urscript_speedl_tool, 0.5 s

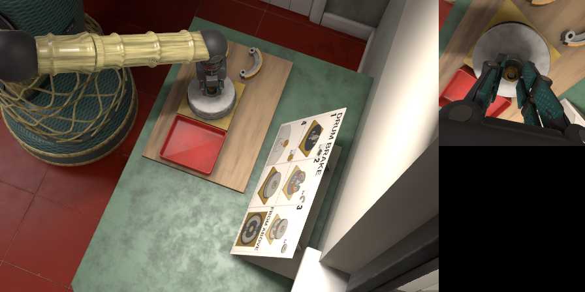R -9 1638 773, 1 100 0, 100 -1 7, 27. Camera 1766, 1 94 34, 100 -1 0

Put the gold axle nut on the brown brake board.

speedl(in_tool([0.000, 0.000, 0.001, 0.00, 0.00, 0.11]), a=5)
rq_move(254)
